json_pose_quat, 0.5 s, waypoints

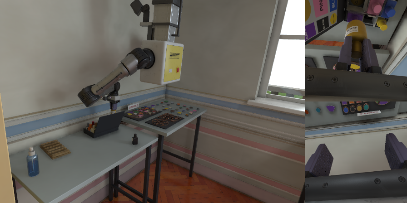R 281 -300 1419, 0 0 -100, 0 100 0, 94. L 325 135 1020, 0 0 -100, 99 -15 0, 17. Base. Camera -643 1210 1476, 48 -84 -26, -85 -52 7
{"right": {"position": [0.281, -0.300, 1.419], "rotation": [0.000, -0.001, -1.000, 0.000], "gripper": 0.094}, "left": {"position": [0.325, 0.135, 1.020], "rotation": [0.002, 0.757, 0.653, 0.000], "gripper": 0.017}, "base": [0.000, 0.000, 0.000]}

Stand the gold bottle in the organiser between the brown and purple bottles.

{"left": {"position": [0.328, 0.171, 0.971], "rotation": [0.001, 0.760, 0.650, -0.003], "gripper": 0.000}}
